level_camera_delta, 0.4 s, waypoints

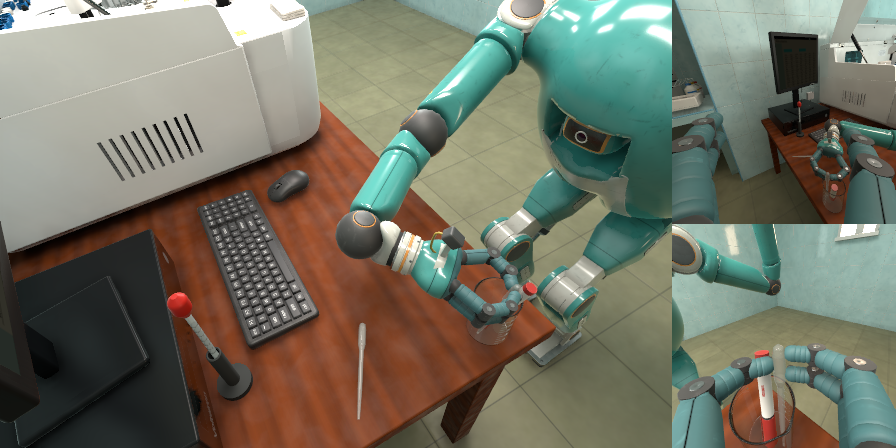R 201 475 282, 90 22 -39, -39 -2 -92, 8, tips 0 -18 130, 12 8 131, -12 8 131. L 346 207 187, -100 7 -5, -4 16 99, 126, tips 0 75 145, 12 -74 147, -12 -74 147. Camera 611, -8 73 68, 99 10 0

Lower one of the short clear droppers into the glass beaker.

R500500500500500500505t500497500i500503500m500503500 L500500500
